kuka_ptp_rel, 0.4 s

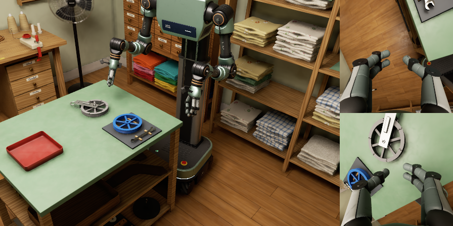R joints -8 12 125 10 -95 150, 440 -272 138, 38 0 -93, -74 -60 -30, 29, tips 0 -24 146, 12 22 146, -12 22 146. L joints -8 12 125 10 -95 60, 441 272 138, 37 0 -93, -56 -80 -23, 27, tips 0 23 145, 12 -22 147, -12 -22 147. Torso joints 786. Base. Camera 1717 908 1087, -71 -42 -56, -53 85 4

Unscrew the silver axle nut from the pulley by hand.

R: PTP_REL {A1 9.97, A2 -1.28, A3 -10.33, A4 0.15, A5 -5.64, A6 4.33}
R: GRIP(29.9)
L: PTP_REL {A1 0.12, A2 -0.05, A3 -0.15, A4 -0.03, A5 -0.01, A6 -0.05}
L: GRIP(27.6)
